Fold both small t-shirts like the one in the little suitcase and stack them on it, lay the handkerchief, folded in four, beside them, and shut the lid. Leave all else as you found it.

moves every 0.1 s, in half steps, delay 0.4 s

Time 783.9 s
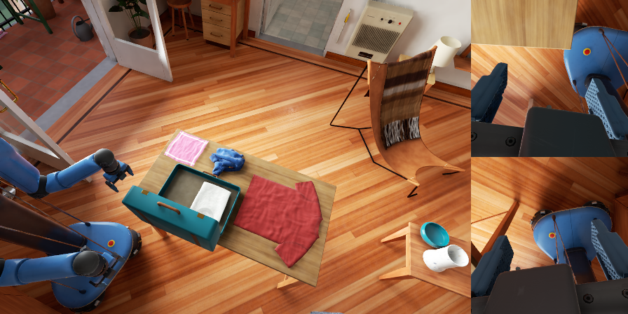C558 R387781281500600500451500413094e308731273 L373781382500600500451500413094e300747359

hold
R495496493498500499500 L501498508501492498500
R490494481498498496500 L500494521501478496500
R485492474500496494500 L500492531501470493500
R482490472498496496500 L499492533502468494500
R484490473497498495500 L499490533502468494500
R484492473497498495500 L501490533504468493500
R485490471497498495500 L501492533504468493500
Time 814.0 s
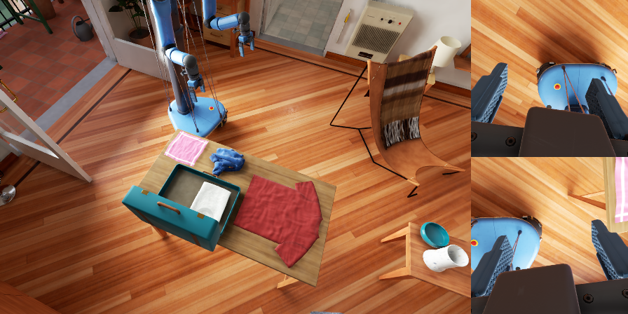C558 R454780533515598486460493409094e402747605 L533773638518598489431504428094e463748689

B530524470
B531525469
B532526467
B534527465
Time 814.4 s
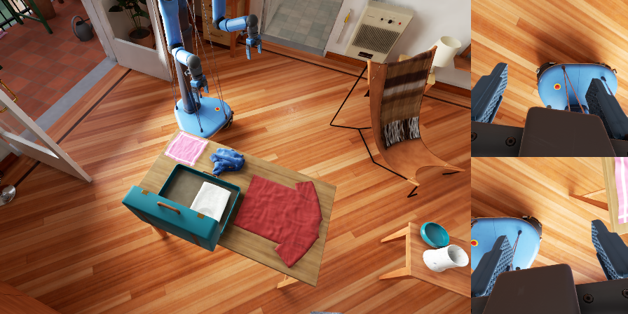C558 R459780532514598484452493412094e412747607 L545773630517598487425504433094e479748687

B536528464
B537529463
B538530462
B539531460
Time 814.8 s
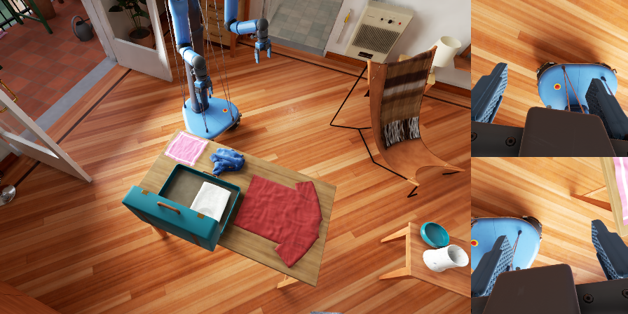C558 R465780531512598483444493418094e425747610 L561773619515598486419504441094e500748683

B541532459
B542533458
B542533458
B543533457
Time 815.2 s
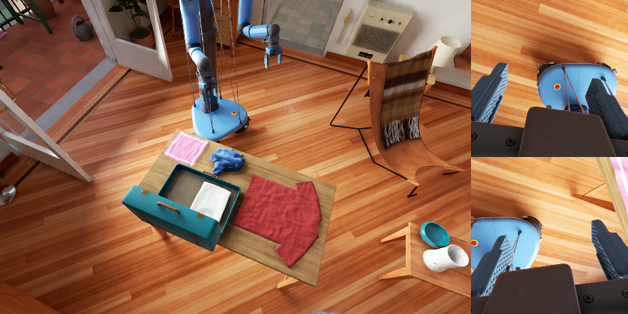C558 R472780527510598482435493425094e441747611 L577773604513598484413504451094e524748674

B544534457
B544535456
B544535455
B545535455
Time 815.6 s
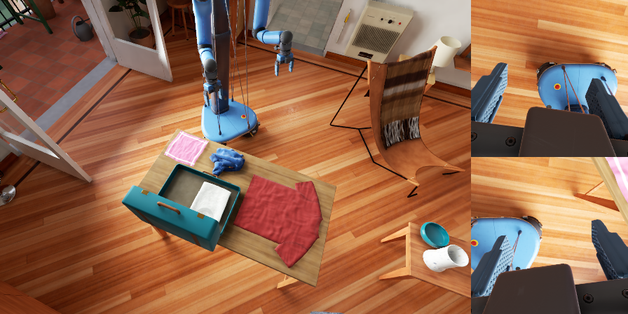C558 R479780523508598480425493434094e459747610 L593773585511598482407504463094e550748662

B545535455
B545535455
B545535455
B545535455
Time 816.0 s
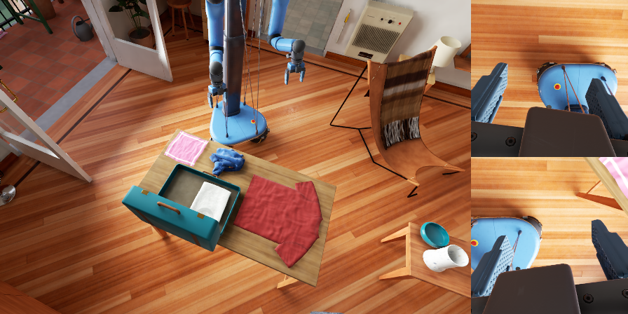C558 R485780518505598480417493445094e478747606 L607773563508598481403504476094e575748646

B544535455
B544535456
B543534457
B543534457
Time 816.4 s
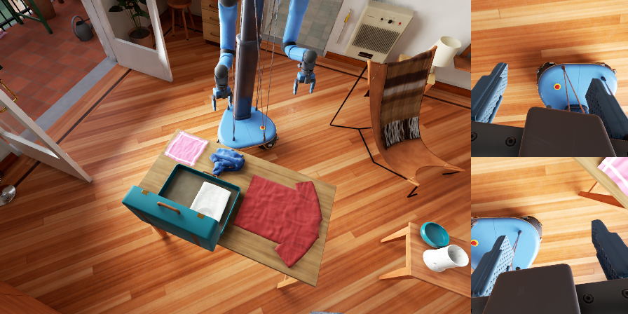C558 R491780511502598479410493457094e496747600 L619773539506598480401504490094e598748625

B542533457
B542532458
B541532460
B539531461
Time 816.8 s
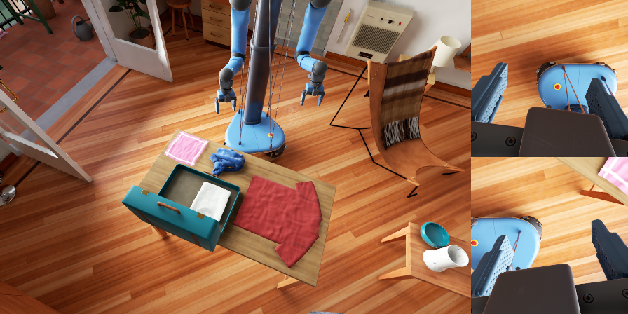C558 R496780504499598479405493470094e513747591 L626773514503598479400504504094e617748602

B538530461
B537529462
B536529464
B534528466
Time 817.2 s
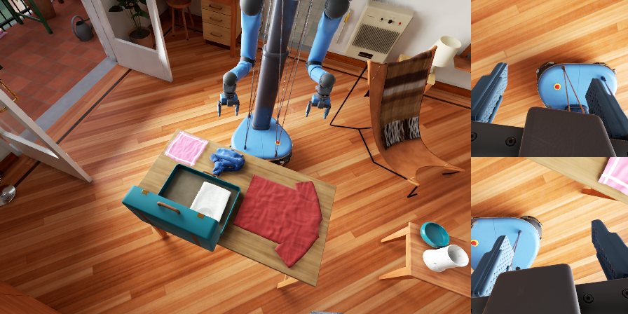C558 R500780497496598479402493482094e528747581 L630773490500598479401504517094e633748578

B532526467
B531525469
B530524470
B528522472
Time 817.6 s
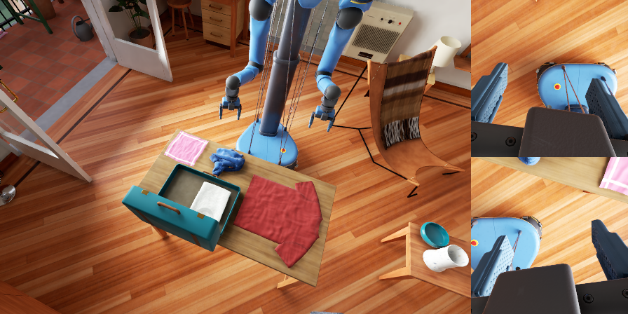C558 R502780490494598480400493494094e540747570 L631773468498598479404504528094e644748555

B525520474
B524519476
B522519477
B520517479
